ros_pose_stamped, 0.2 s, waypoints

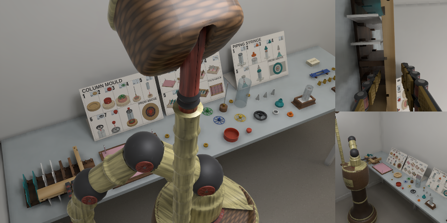R 590 191 72, 91 -43 1, -1 0 100, 42. Base. Camera -242 515 1317, 46 -55 -69, -77 -64 0
pose: {position: {x: 0.5902, y: 0.1912, z: 0.0719}, orientation: {x: 0.595, y: 0.378, z: 0.380, w: 0.599}}
gripper: {position: 0.0422}
base: {forward: 0.0000, left: 0.0000, turn_left: 0.000}

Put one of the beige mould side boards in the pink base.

pose: {position: {x: 0.5904, y: 0.1906, z: 0.0721}, orientation: {x: 0.595, y: 0.378, z: 0.380, w: 0.599}}
gripper: {position: 0.0022}
